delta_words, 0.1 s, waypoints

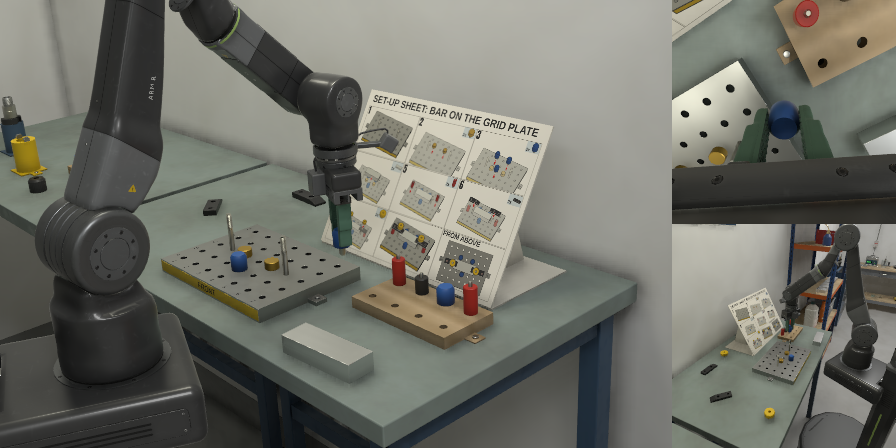R -30 575 1403, 0 100 -1, 29 -1 -96, 27. Camera 1547, -3 37 93, 100 7 0

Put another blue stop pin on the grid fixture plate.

R left 60 away 70 tipleft 1 close 27
